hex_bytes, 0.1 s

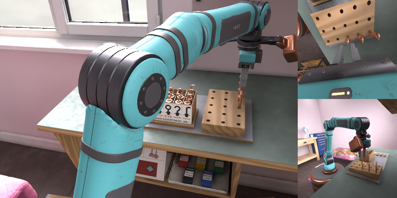R 294 449 808, 0 100 0, 30 0 95, 22. Base. Camera 613, -3 53 85, 100 6 0

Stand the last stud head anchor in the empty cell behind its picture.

800800800800800800CCC800800800
